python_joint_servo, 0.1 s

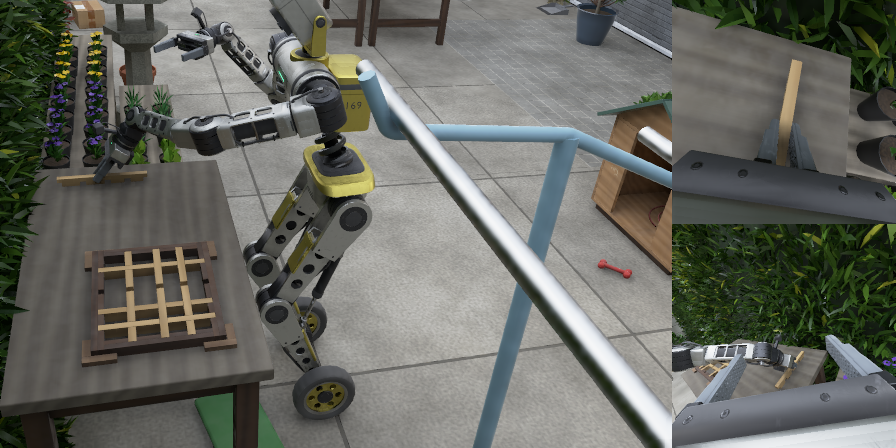R joints -13 37 46 135 -81 60 -23, 380 -297 301, 79 61 -7, 60 -79 -6, 110. L joints 72 -10 -91 47 -141 64 72, 612 -81 25, 61 1 -79, 2 -100 0, 15. Torso joints 383. Base. Camera 512 1780 1047, -26 -80 -54, -96 27 8
right.servo_j([-0.222, 0.644, 0.799, 2.358, -1.407, 1.055, -0.410])
right.gripper.move(0.110)
left.servo_j([1.255, -0.182, -1.584, 0.826, -2.459, 1.122, 1.256])
left.gripper.move(0.015)
torso.move(0.383)
base.move(0.000, 0.000, 0.000)

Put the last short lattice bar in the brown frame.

right.servo_j([-0.222, 0.645, 0.799, 2.360, -1.409, 1.055, -0.408])
left.servo_j([1.296, -0.119, -1.564, 0.944, -2.440, 1.188, 1.264])
left.gripper.move(0.000)
